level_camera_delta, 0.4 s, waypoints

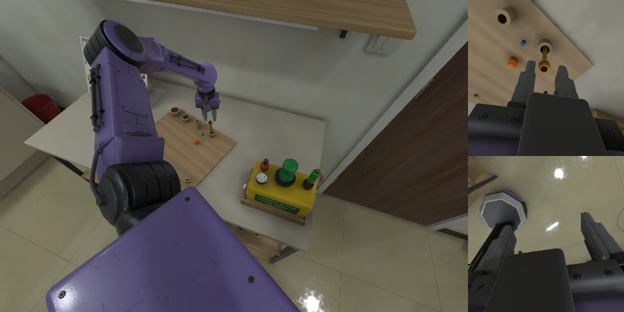R 652 283 -250, 0 100 0, 67 0 -74, 94. L -108 615 626, 0 100 0, 100 0 -9, 30. Base. Head 48 56. Camera 748, 0 83 56, 100 0 0

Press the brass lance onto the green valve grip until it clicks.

R500500500 L499521496 B500500500
